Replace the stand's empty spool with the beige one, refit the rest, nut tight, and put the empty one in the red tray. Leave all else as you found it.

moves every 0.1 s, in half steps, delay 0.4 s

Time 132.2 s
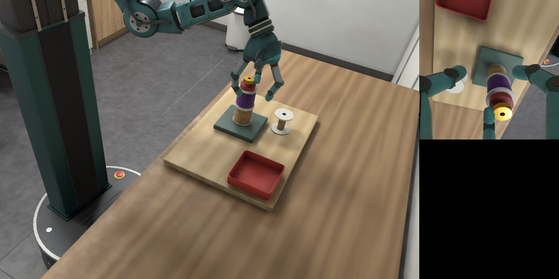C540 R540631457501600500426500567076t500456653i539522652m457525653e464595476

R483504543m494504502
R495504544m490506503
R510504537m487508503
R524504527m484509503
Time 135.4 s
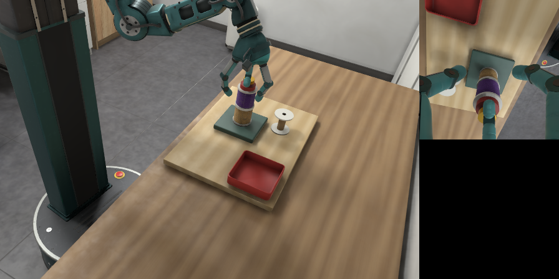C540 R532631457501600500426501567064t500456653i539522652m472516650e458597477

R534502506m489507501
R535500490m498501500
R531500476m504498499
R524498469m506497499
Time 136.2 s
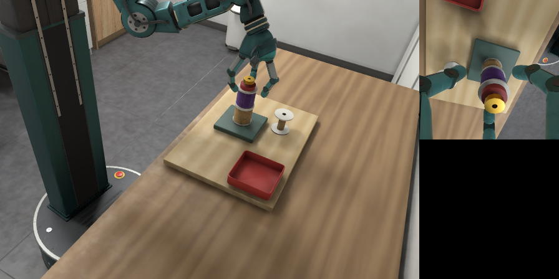C540 R538632462500600500425500567078t500456653i539522652m454527653e462596479

R465500492m508496499
R461500510
R461502526m499500500
R468504536m495503501
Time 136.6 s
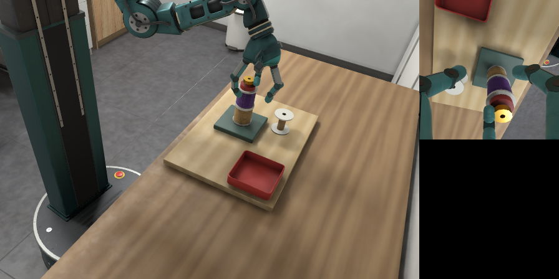C540 R539632456500600500426500567072t500456653i539522652m461522652e464595476

R481506543m491505502
R495506544m488507503
R512504537m484509503
R526504527m483510503
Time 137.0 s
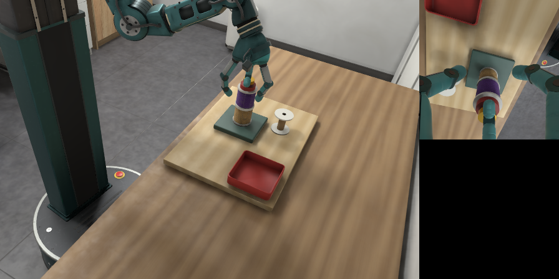C540 R532631457501600500426501567064t500456653i539522652m472516650e459597477

R535502514m487507501
R532502504m495503500
R520498501m503498500
R504498500m505497500
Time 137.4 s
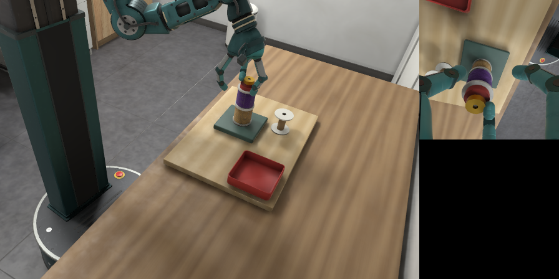C540 R531632464500600500425500566071t500455653i539522652m463521652e456598479

R498498500m505497500
hold
hold
hold
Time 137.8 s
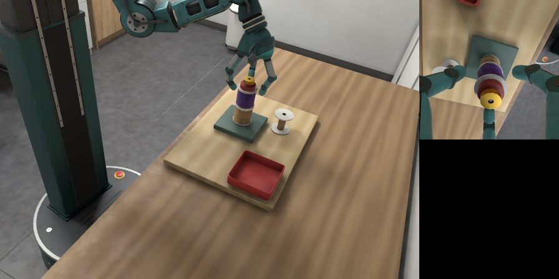C540 R537632466500600500425500567076t500455653i539522652m457525653e461596480

R511500479
R520500459
R517500453
R506500458m507496499
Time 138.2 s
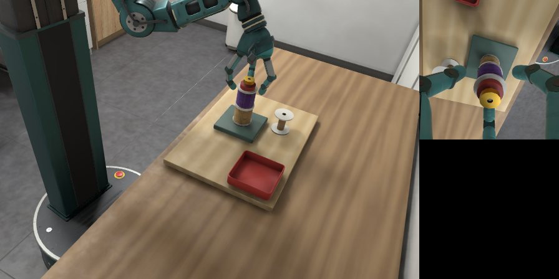C540 R537632466500600500425500567073t500456653i539522652m460523653e461596480

R488502467m508495499
R475500475m509495499
R468500494m505497499
R465500510
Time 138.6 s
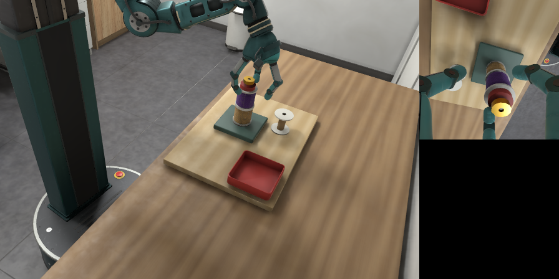C540 R540632459500600500426500567077t500456653i539522652m455526653e464595477

R463502526
R470504536m495503501
R483506543m492505502
R495506544m488507503
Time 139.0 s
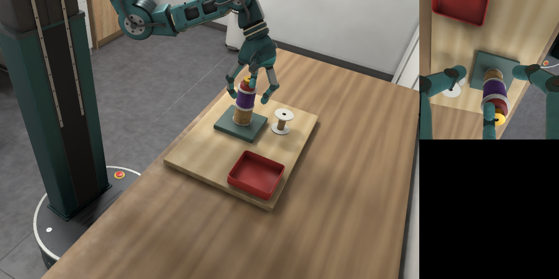C540 R536632455501600500426501567068t500456653i539522652m467519651e461596476

R510504537m484509504
R526504525m483510503
R536502506m488507501
R536502492m495503500
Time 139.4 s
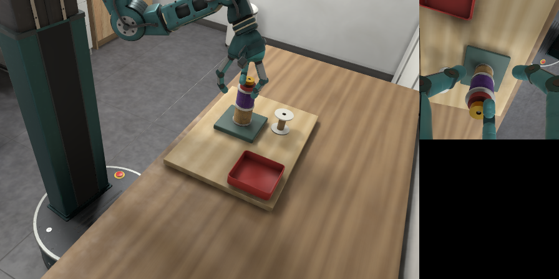C540 R530632461501600500426500567063t500455653i539522652m473515649e456598478

R533498486m503498500
R526498493m505497500
R505498516m506497499
R486500537
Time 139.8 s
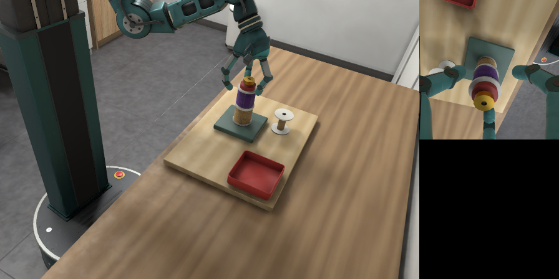C540 R534632465500600500425500566076t500455653i539522652m457525653e459597480

R484500533
hold
R498500500
hold
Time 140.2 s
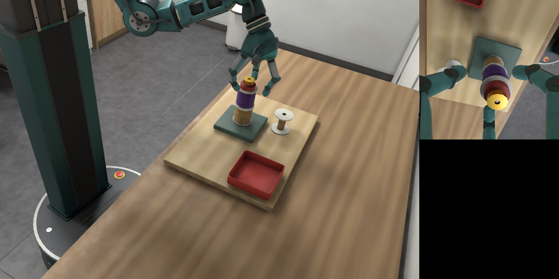C540 R539632466500600500425500567073t500456653i539522652m460523653e463595479

hold
hold
R500498502
hold
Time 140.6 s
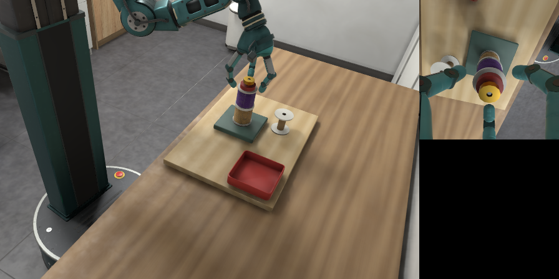C540 R537632468500600500426500567073t500456653i539522652m461522652e461596481

hold
hold
R503500512500486500500t500506499i496497500m505497500
R503498522500468500500t500512499i491495500m509495500
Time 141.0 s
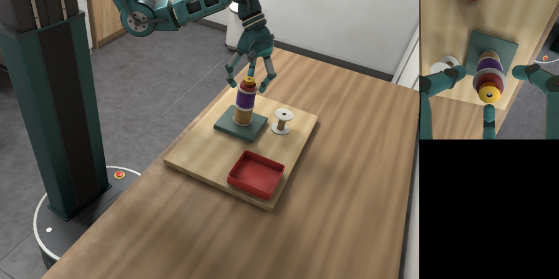C540 R537632468500600500425500567073t500456653i539522652m461522652e461596481

R503498518500444500500t500512500i490494500m510494500
R500500506500430500500t500511500i490494500m510494500
R500500498500448500500t500511500i490494500m510494500
Rt500511500i490494500m510494500
Rt500511500i490494500m510494500
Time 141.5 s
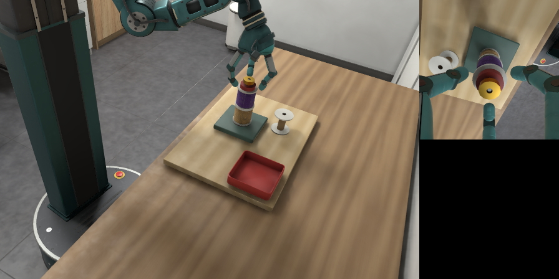C540 R537632471500600500419500558063t500461652i535520652m465520652e461597481

R500500500500502500500t500504500i491495500m509495500
R500500502500514500500t500501500i499500500m501500500
R498502502500530500500t500507497i492495496m508496496
R500502500500562500500t500514494i484491491m515491491
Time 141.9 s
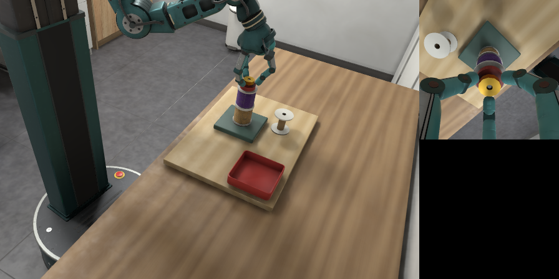C540 R537632471500600500404500527034t500476652i523513652m477513652e459597479

R500502500500590500500t500518491i479488487m519489488
R500500500500604500500i480488488
R500498502500608500500
R500498502500608500500m518489490
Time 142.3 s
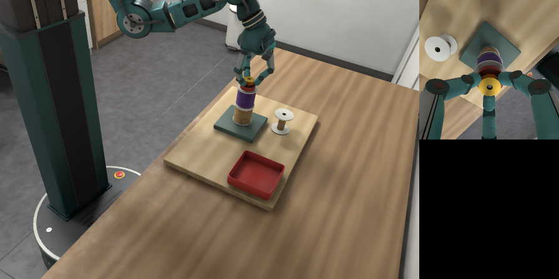C540 R538632471500600500407500537027t500478653i520512653m482511653e459597480

R500498502500600502500i481488489
R500498502500564502500
hold
R500498502500504500500
